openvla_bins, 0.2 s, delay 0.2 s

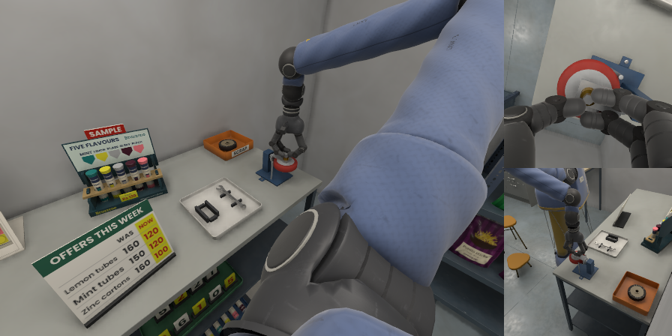R 144 -52 884, 1 83 56, -86 -28 42, 0, tips 0 -14 160, 15 13 162, -15 1 155. Base. Head -62 34. Camera 581, 0 -83 -56

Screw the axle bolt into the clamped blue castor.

129 129 126 128 188 169 0 128 128 128 128 128 128 128 128 128 128 128 128 128 128
